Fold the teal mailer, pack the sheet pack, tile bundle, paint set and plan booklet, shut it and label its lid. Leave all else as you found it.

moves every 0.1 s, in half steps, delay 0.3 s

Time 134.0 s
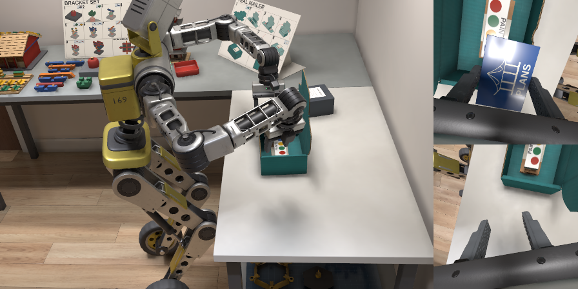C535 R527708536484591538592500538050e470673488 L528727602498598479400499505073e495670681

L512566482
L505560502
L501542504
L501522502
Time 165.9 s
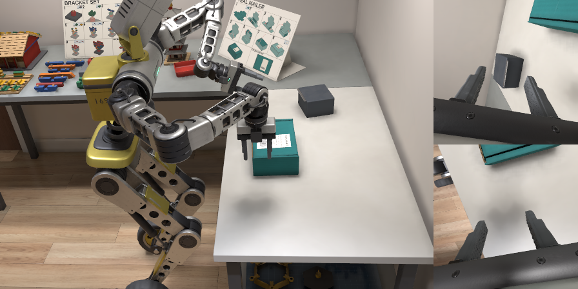C535 R513719538500600500600500495060e459667490 L522712638591541495460591502060e483658705

hold
hold
hold
hold
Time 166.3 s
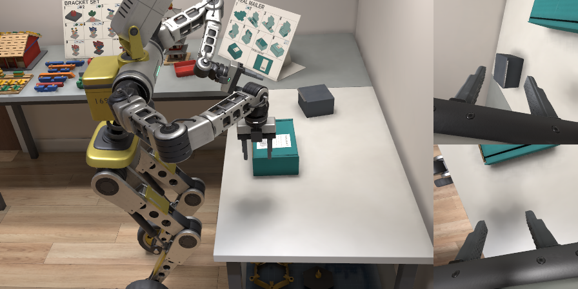C535 R513719538500600500600500495060e459667490 L522712638591541495460591502060e483658705

hold
hold
hold
hold
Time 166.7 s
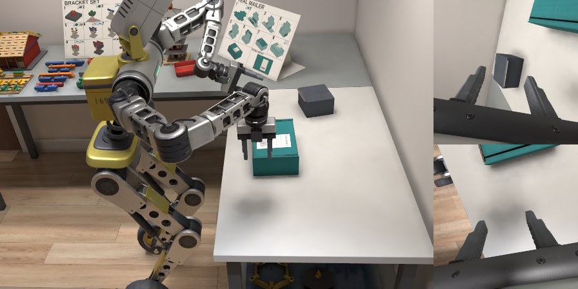C535 R513719538500600500600500494060e459667490 L522712638591541495460591502060e483658705

done
